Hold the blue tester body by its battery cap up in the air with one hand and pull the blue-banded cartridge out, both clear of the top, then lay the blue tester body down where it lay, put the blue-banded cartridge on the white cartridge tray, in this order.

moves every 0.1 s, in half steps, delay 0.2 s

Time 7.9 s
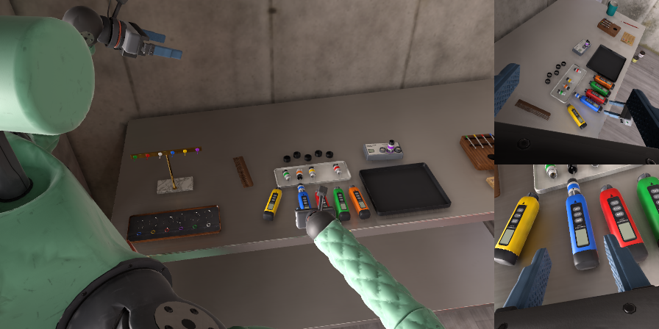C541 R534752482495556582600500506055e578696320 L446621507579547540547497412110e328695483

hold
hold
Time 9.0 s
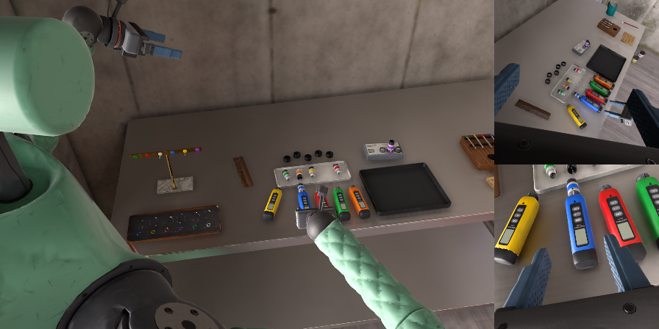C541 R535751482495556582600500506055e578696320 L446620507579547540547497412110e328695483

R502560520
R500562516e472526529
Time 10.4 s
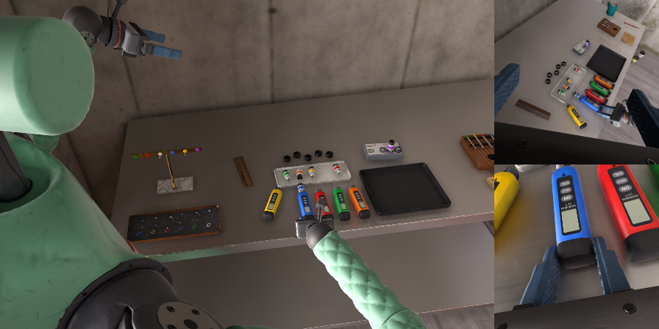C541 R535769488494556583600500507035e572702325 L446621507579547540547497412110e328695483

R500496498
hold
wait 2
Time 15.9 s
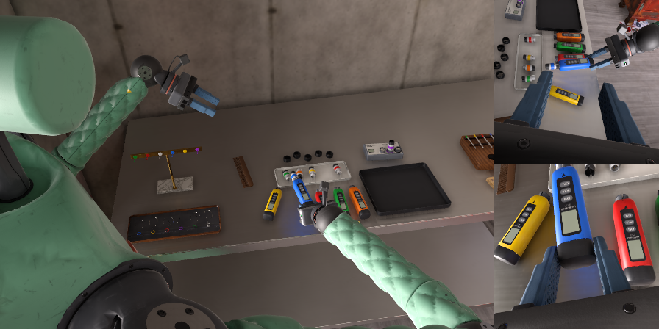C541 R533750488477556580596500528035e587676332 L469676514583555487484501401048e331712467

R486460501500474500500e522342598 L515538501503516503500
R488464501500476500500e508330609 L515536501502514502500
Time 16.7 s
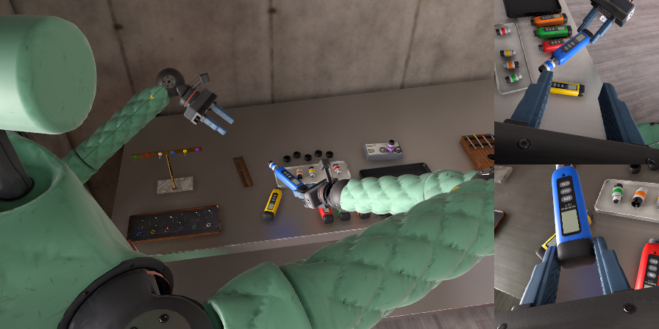C541 R527734490449555566579500562035e587616366 L477697517574558467459500409048e339714471

R480442500500462500500e452436562 L536552480500514502500
R483450498500466500500e462464550 L536542476502512502500
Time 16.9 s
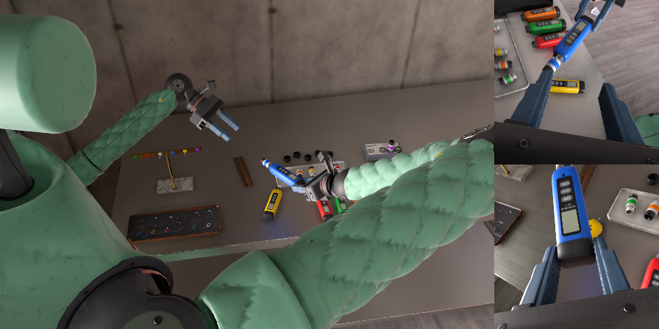C541 R525728490440556557569500572035e583606373 L481703517571559462453500412048e343715471

R487460497500474500500e474484532 L526532478502508502500
R493474497500484500500e482496522 L517518486
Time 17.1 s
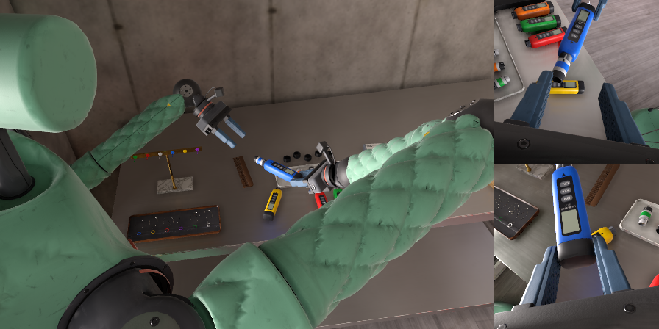C541 R523723491433556549559500580035e579600376 L484709514569559459449500414048e346716471

R495488497e488508519 L506506492
Re493516514 L501500496500500500500
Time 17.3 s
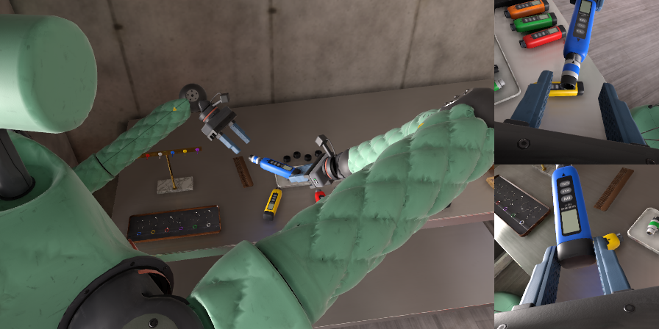C541 R523721491430556545554500584035e578598378 L486711513568560458447500415048e347717471

hold
hold
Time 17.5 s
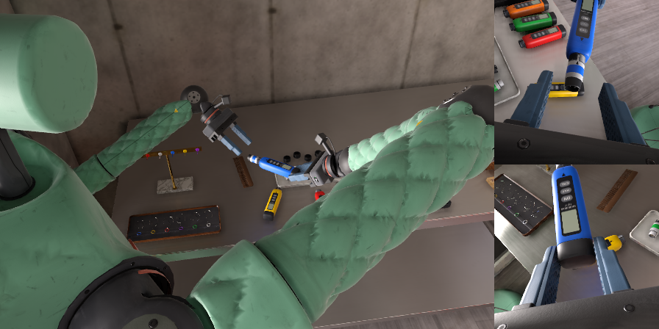C541 R522720491430556544554500584035e578598378 L487711513568560458447500415048e347717471

hold
hold
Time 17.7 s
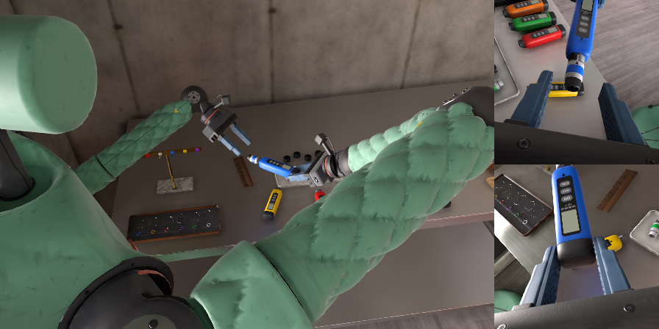C541 R522720491430556544554500584035e578599378 L487712513568560458447500415048e347718471

L499494496
L499492494
hold
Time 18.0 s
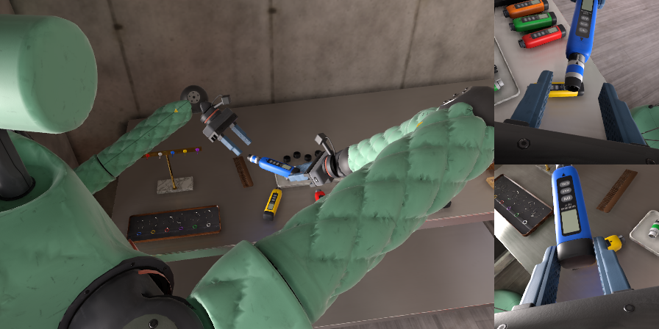C541 R522720491430556544554500584035e578599378 L487711513568560458447500415048e347717471

hold
hold
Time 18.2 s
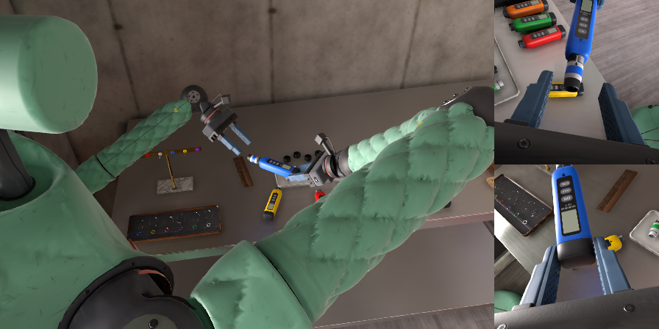C541 R522720491430556545554500584035e578599378 L487711513568560458447500415048e347717471

L507502494
L512510489
L523522485500502500500
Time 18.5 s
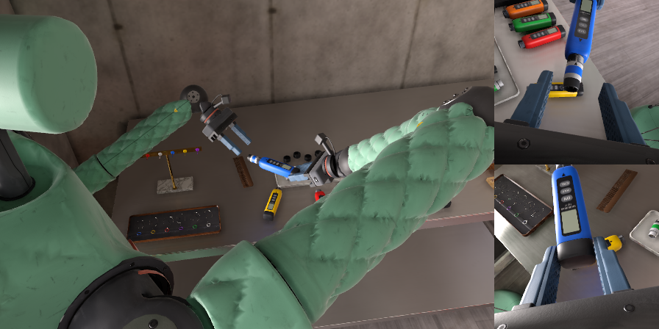C541 R522720491430556545554500584035e578599378 L487711513568560458447500415048e347717471

L529530481
L529528481
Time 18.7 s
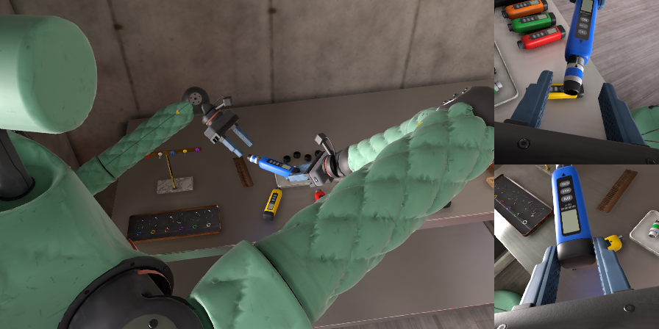C541 R522720491430556545554500584035e578599378 L488713512568560458447500415048e348718471

L521522483
L513512487
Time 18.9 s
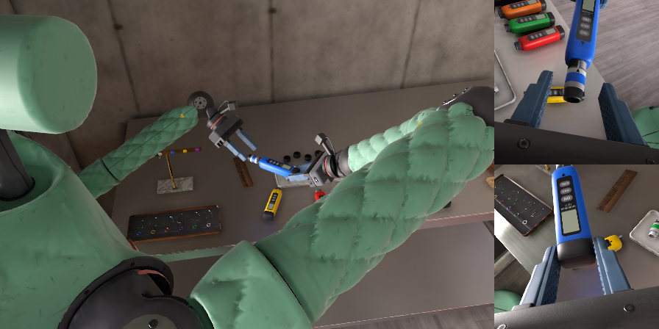C541 R522720491430556545554500584035e578599378 L492717510568560457446500416048e351720470

L506506490
hold
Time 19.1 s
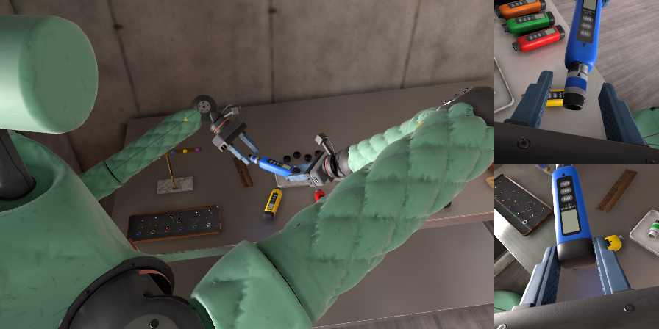C541 R522720491430556545554500584035e578599378 L494719509568560457446500416048e352720469

hold
L502498498500500500460
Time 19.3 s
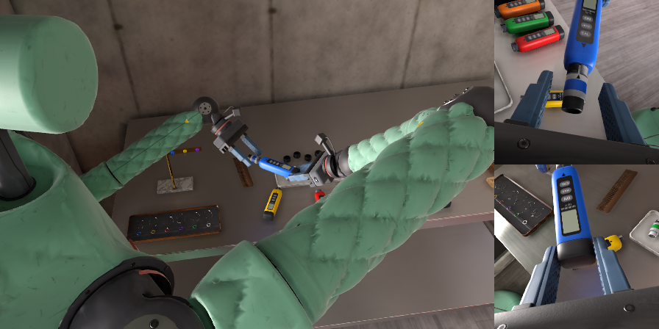C541 R522720491430556545554500584035e578598378 L494720508568560457446500416048e352721469

L502498498500500500460
L499498496500500500460
L499496496500500500473
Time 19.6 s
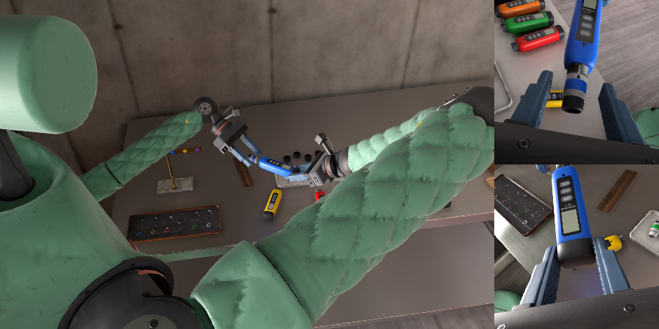C541 R522720491430556545554500584035e578599378 L494720508568560457446500416048e352721469

hold
R499496496500500500500
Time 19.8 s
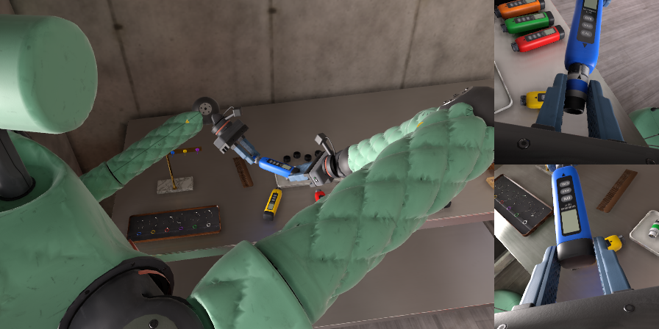C541 R522721491430556544554500584035e578599378 L494720508568560457446500416021e352721469

R499496496
hold
hold
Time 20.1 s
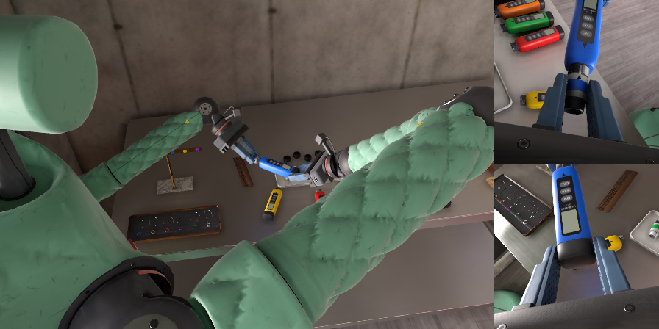C541 R522720491430556544554500584035e578598378 L494720508568560457446500416020e352721469

L496496499
L492496502
L483496508
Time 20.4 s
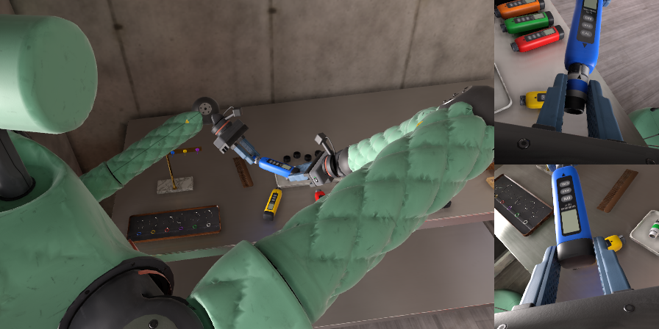C541 R522720491430556544554500584035e578598378 L494720508568560457446500416020e352721469

L472496514e498496502
L460496523e491494504
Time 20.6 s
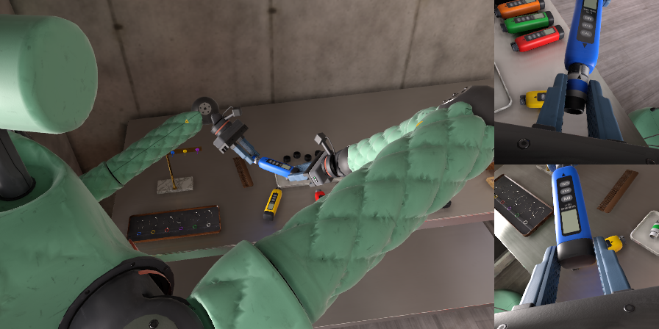C541 R522720491430556544553500584035e578599378 L494720508568559457446500416020e351721469

L455496527
L464496520
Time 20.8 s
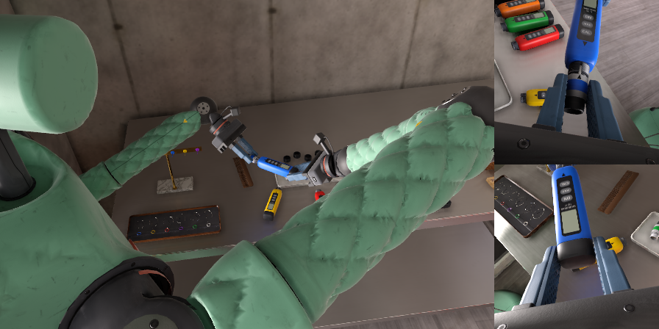C541 R522721491430556544554500584035e578598378 L491720510568559457446500416020e349720468

L474498512
L487498505
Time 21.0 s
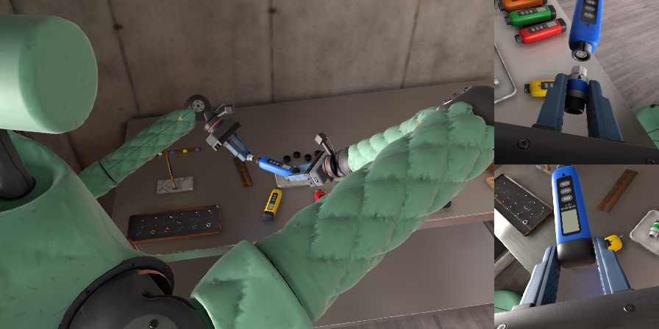C541 R522720491430556544554500584035e578598378 L486720513568560457446500416020e346719469

hold
hold
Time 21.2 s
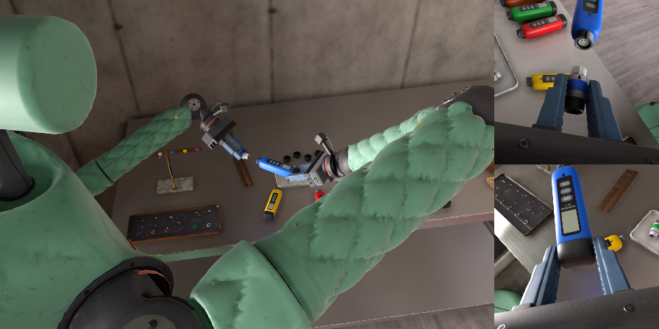C541 R522720491430556544554500584035e578598378 L484720515568559457446500416020e346719469

L501496496
hold
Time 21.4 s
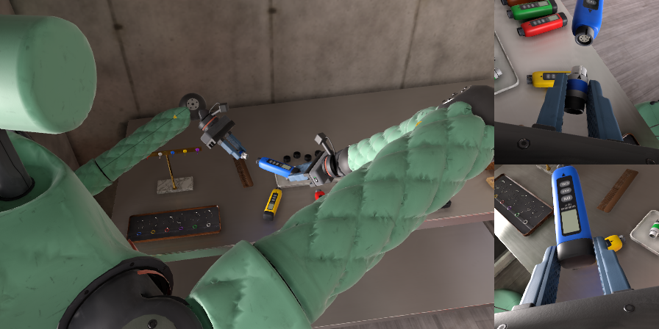C541 R522720491430556544553500584035e578598378 L484720515568560457446500416020e345718469

hold
R501504496500506500500 L511496502502496500500
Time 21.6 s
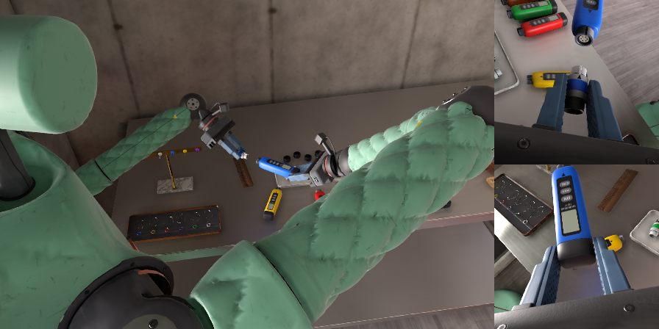C541 R522720491430556544553500585035e578598378 L484720515568560457446500416020e345718469

R505512497500512500500e513544493 L526498506502490500500
R509528496502522502500e527564473 L551502515500482500500
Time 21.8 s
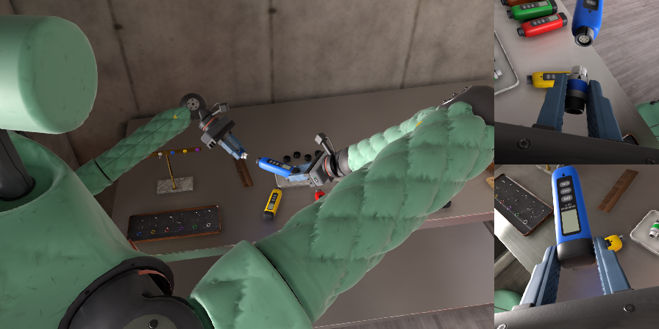C541 R522721491431556545555500584035e578599378 L485720515568560458447500415020e346719469

R515538495502530502500e531580466 L568504522500474500500
R517546494500538502500 L582504527500470500500
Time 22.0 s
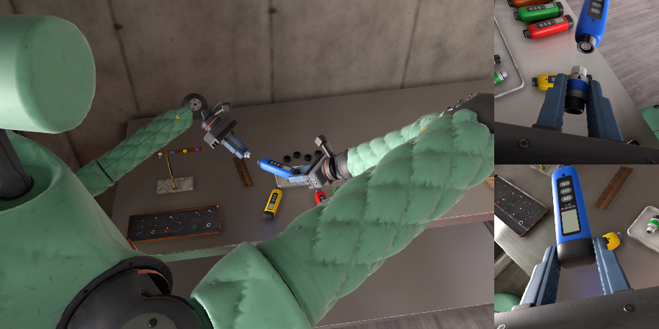C541 R523723491433556548558500581035e580601376 L487720516570560460450500413020e347719469

R517546494500538500500 L583504531500468500500e578520499
R515548495502540500500 L583502533502468500500e584520498
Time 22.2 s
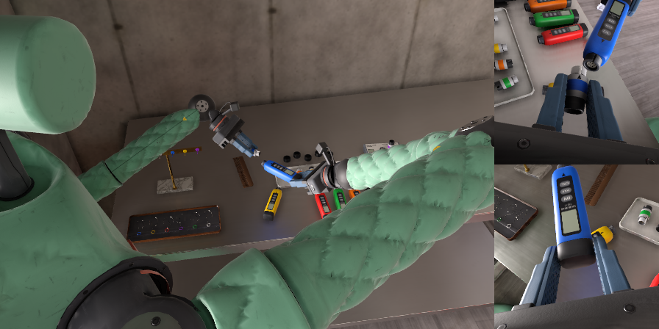C541 R525729491441556558570500571035e586612368 L498721520574560469462500408020e355722469

R515546495502540500500 L581504531502468500500e582518498
R517550492500540500500 L581504531502466500500e584516498
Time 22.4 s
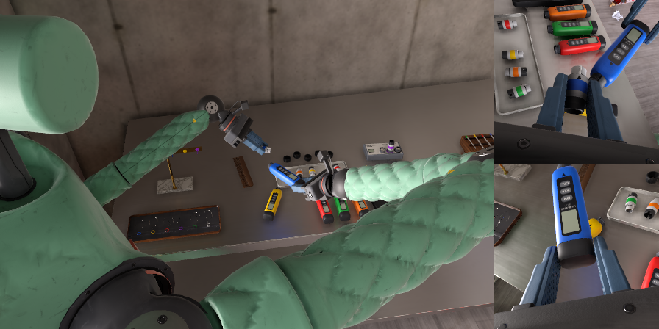C541 R526733490447556564577500564035e588616365 L504722523576560475470499405020e359723469

R517548492500538502500 L580508529500468500500e585516495
R516550490502540502500e492660430 L578518528500470500500e586516491
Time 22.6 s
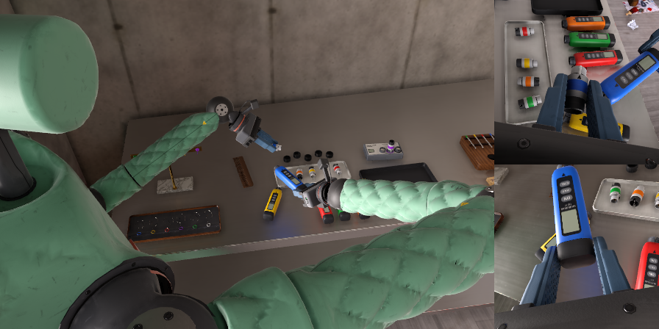C541 R528738490457556571586500552035e591629358 L513723527579560484481500402020e366725468

R518550490502540500500e479662433 L574530528502470500500e583516487
R517548494502538500500 L567542526502472500500e578516481
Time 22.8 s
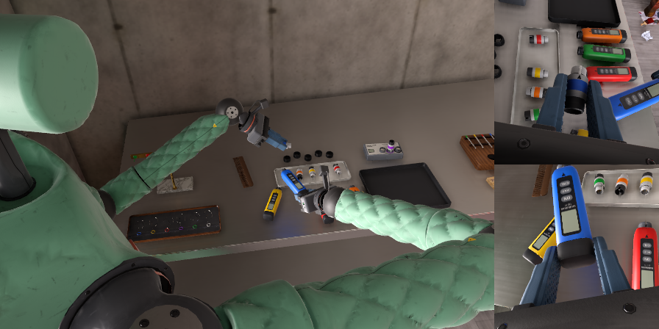C541 R531745489470556577593501536035e592652346 L524725531580560495494499400020e377727467

R517552492502536500500 L563550525502474500500e579516478
R513558493502528500500 L563556523500474500500
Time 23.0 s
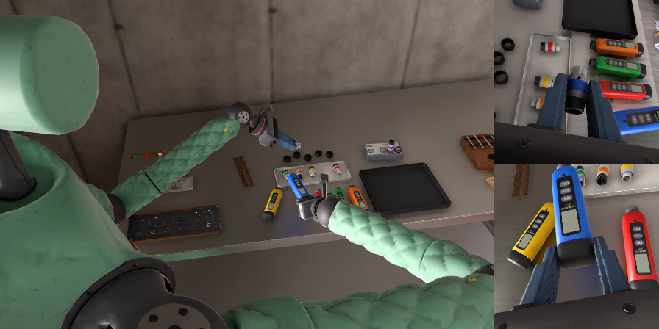C541 R533750489481557580597501523035e589667338 L531729534580560503504500400020e384729465

R507562494502520500500 L563558523500474500500
R502558498 L563556523502474502500
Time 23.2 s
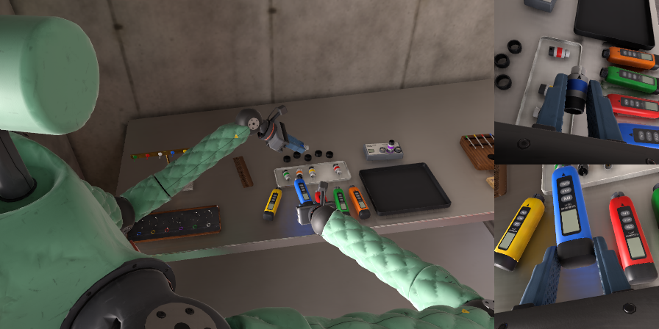C541 R535757488490557582599500512035e585680334 L538735537580560510513499401020e391731462

R497550497502504500500 L561556523502474502500
R500530498 L558554522500476500500
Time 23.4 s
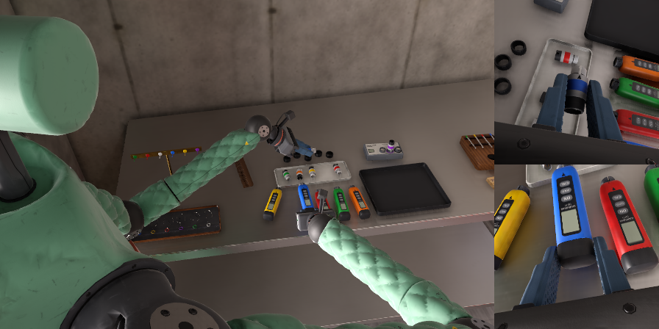C541 R535764488494556582600500507035e581687332 L545742539578560517522500402020e398732459

R497518497500500500514 L556552520500478500500e588500472
R500504498 L540538516502482500500
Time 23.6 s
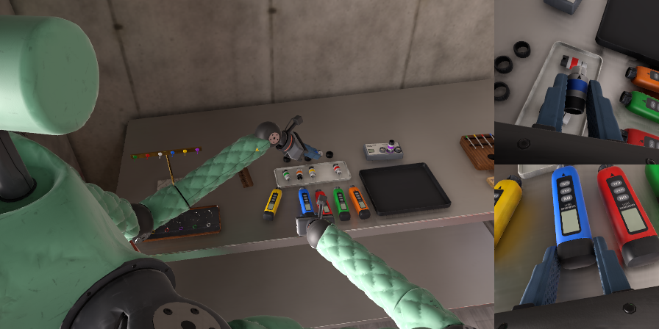C541 R535767488494556583600500507035e580689332 L549746541577560523528500404020e402733458

L526524508502486500500
L511508504
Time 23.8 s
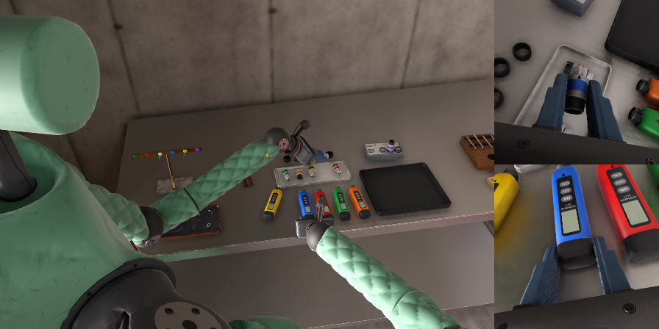C541 R535769488494556583600500507038e579691332 L556752544575560529536500407020e412733454

hold
hold
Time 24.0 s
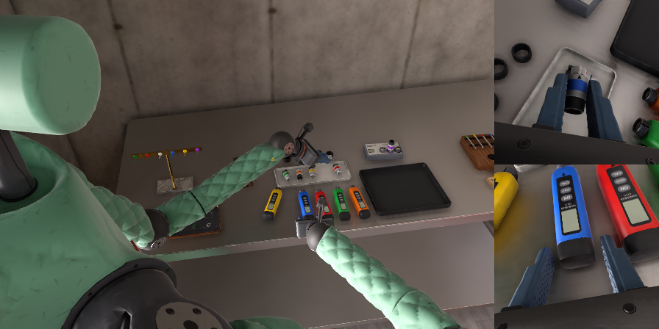C541 R535769488494556583600500507049e579691332 L557754545574560532539500408020e414734452

hold
hold
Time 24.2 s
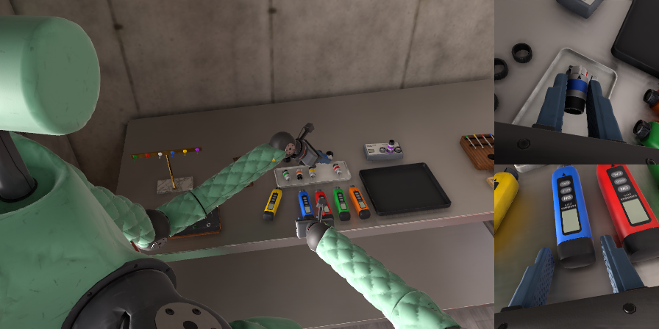C541 R535769488494556583600500507049e579691332 L557754545574559532539500408020e414734452

hold
hold
R498496498
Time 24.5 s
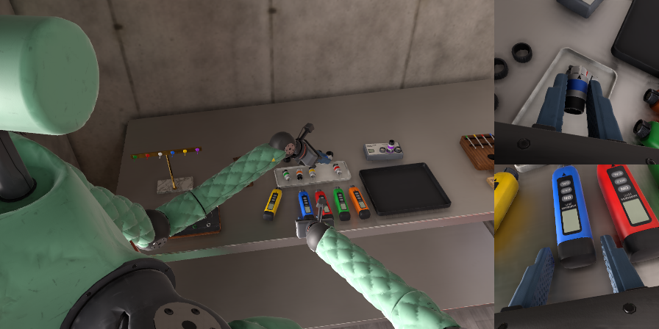C541 R535769488494556583600500507049e579691332 L557754545574559532539500408020e414734452

R496496499
hold
hold
